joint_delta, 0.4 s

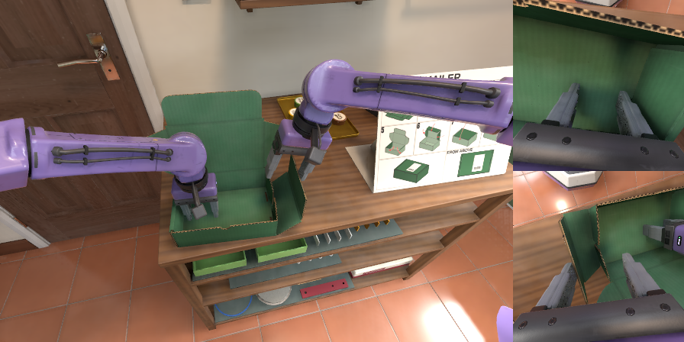R joints 127 43 59 104 -32 -82 74, 484 -125 146, 1 25 -97, 0 97 25, 69. L joints 119 20 49 98 -44 -70 80, 490 81 15, 0 0 -100, 0 100 0, 56. Torso joints 645. Base. Head -7 48. Camera 124 -11 560, 67 -9 -74, -13 -99 0

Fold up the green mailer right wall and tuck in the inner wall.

R487400529452522521537499 L483497495493489512495499 T499 B500500500
